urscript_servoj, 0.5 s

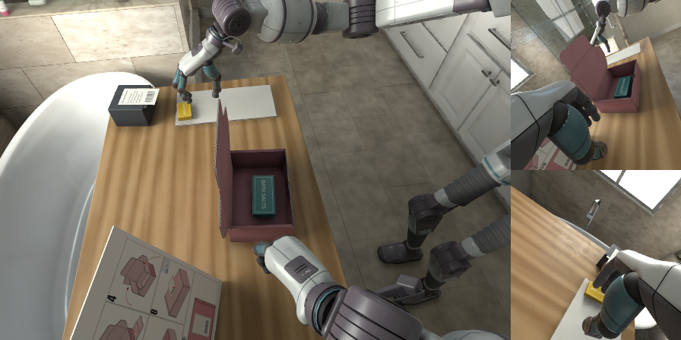R joints 67 41 -33 83 44 -72 19, 870 -362 95, -1 2 -100, 100 3 -1, 61, tips 21 17 153, 30 99 155, 6 99 154. L joints 70 54 -45 100 90 -62 -30, 729 232 144, 7 -12 -99, -49 86 -14, 42, tips 21 -27 153, 30 -89 154, 6 -89 155. Torso joints 495. Base. Camera 798 406 723, -7 -59 -81, -99 14 -2
servoj([1.1778, 0.7206, -0.5821, 1.4525, 0.7648, -1.2570, 0.3279]) # right
rq_move(124) # right
set_thumb([0.021, 0.017, 0.153]) # right
set_index([0.030, 0.099, 0.155]) # right
set_middle([0.006, 0.099, 0.154]) # right
servoj([1.2204, 0.9460, -0.7892, 1.7407, 1.5668, -1.0821, -0.5149]) # left
rq_move(165) # left
set_thumb([0.021, -0.027, 0.153]) # left
set_index([0.030, -0.089, 0.154]) # left
set_middle([0.006, -0.089, 0.155]) # left
set_torso([0.495])
set_base([0.000, 0.000, 0.0000])

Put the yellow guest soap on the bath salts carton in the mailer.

servoj([1.2669, 0.6377, -0.5953, 1.1911, 0.7869, -1.1507, 0.1546]) # right
set_thumb([0.022, 0.016, 0.153]) # right
servoj([1.2192, 0.9478, -0.7881, 1.7438, 1.5677, -1.0812, -0.5138]) # left
